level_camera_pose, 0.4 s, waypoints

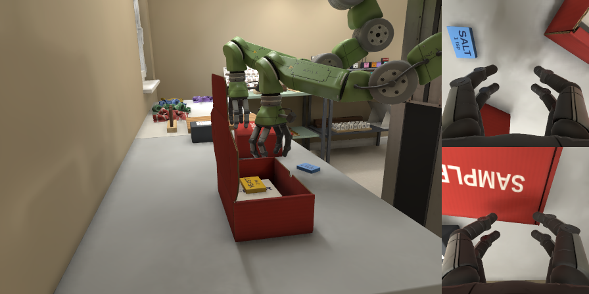R 56 224 1094, 1 100 0, 15 0 -99, 59, tips 18 -38 147, 18 37 146, -18 37 146, -18 -37 147. L 140 281 879, 0 100 0, -82 0 -57, 61, tips 18 39 146, 18 -38 146, -18 -38 146, -18 38 147. Base. Camera 346, -1 28 96, 100 4 0
R514556524501600500515500401059t500500500i500500500m500500500r500500500 L535570470500600500418500443061t500500500i500500500m500500500r500500500 B500500500

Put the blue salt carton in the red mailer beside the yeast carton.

R514556524500600500515500401060 Lr500501500 B432501498
